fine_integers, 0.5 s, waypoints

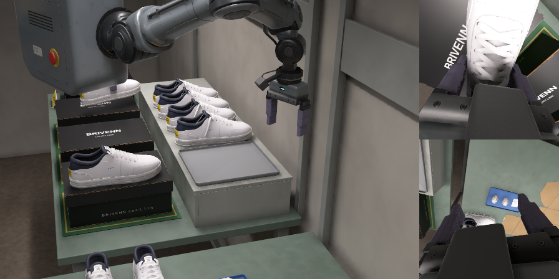R 331 -491 435, 0 0 -100, 0 -100 0, 94. L 472 621 233, 0 0 -100, -4 -100 0, 72. Base. Camera -718 -1347 1004, 61 67 -42, 74 -67 0
33066,-49072,43498,31391,-11,-42,9400,47154,62052,23283,31404,-661,57,7195,0,0,0

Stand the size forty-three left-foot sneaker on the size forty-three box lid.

33127,-48909,43442,31414,-9,1,9400,47254,62256,23547,31420,-656,58,6100,-529,-3288,739
